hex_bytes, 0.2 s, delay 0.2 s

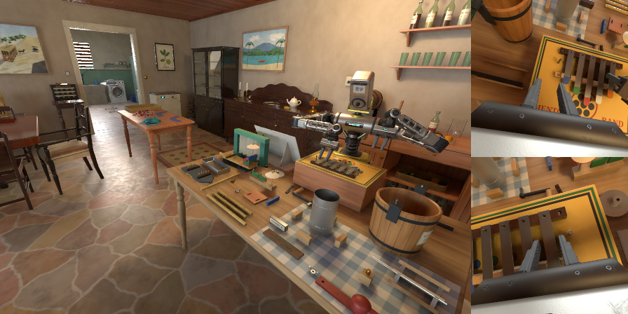R 580 538 1290, -42 84 -36, -65 0 76, 37. L 823 413 1164, -40 84 -37, -68 0 74, 32. Base. Camera 729, 1 39 92, 100 -2 0

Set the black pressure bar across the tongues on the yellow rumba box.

89C8C16AA86C7FE75AAA07C36B28E48F87DA689B59800800800
